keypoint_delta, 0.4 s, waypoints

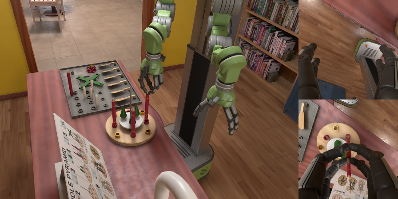R 33 662 937, -3 100 -3, 83 0 -56, 0, tips 18 -5 146, 18 8 146, -18 10 147, -18 -11 147. L 275 642 725, 0 100 0, -77 0 64, 126, tips 18 74 147, 18 -74 147, -18 -74 147, -18 74 147. Base. Camera 879, 3 61 79, 100 -4 0

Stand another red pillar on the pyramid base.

R501505505t500502498i500497499m500494498r500506498 L500500500500500500500499500 B500500500
